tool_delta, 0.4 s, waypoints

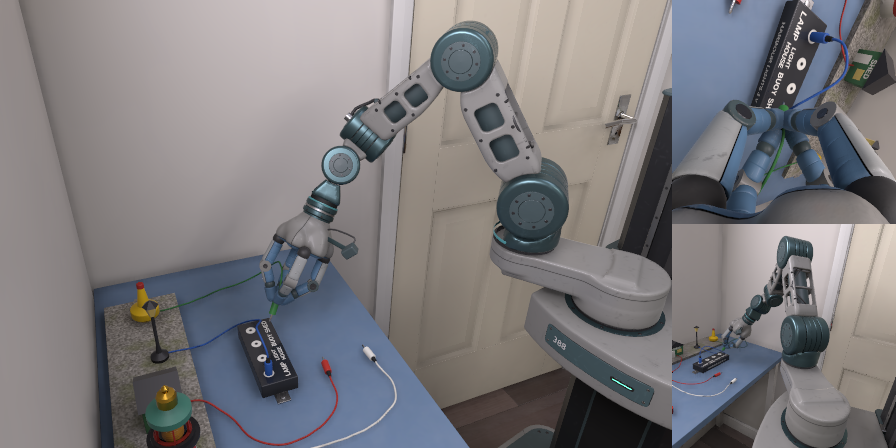R -95 598 808, -42 83 -38, -90 -44 4, 1, tips 0 -8 155, 7 0 156, 0 12 157, -14 0 158. Camera 699, 1 48 87, 100 -1 0

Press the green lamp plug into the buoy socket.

R517505509511488432499t500503498i492500496m500488494r513500493
